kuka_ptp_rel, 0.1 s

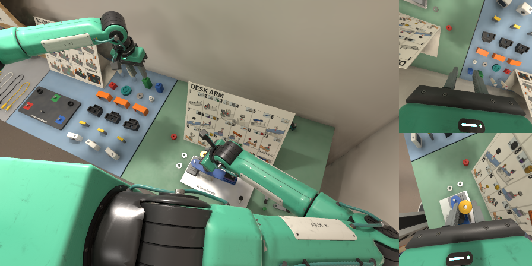R joints 5 64 -51 125 -136 41 -5, 368 -222 152, 27 47 -84, 86 -50 0, 31. L joints 85 21 -97 86 -94 81 -125, 622 47 321, 0 0 -100, 19 98 0, 37. Torso joints 869. Base. Camera 89 -326 968, 41 15 -90, 11 -99 -11

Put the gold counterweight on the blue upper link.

R: PTP_REL {A1 -0.63, A2 -1.98, A3 -0.30, A4 -0.13, A5 -2.35, A6 1.05, A7 0.91}
R: GRIP(0.4)
